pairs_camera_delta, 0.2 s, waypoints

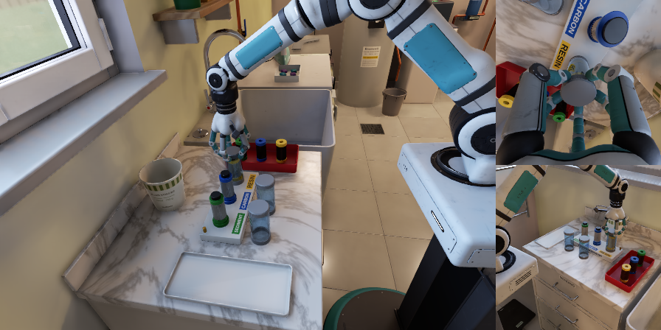R -50 -42 915, 8 80 59, -79 -31 53, 50, tips 0 -33 145, 31 -11 146, 20 27 146, -19 27 146, -31 -10 146. Base. Camera 650, -8 -81 -59

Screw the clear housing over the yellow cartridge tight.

position x=+0 y=-1 z=-1 rotation rx=+0.7 ry=+7.3 rz=+5.2 grip=-15 thumb thumb_x=+0 thumb_y=+32 thumb_z=-18 index index_x=-42 index_y=+14 index_z=-29 middle middle_x=-27 middle_y=-34 middle_z=-28 ring ring_x=+26 ring_y=-37 ring_z=-31 little little_x=+40 little_y=+13 little_z=-28
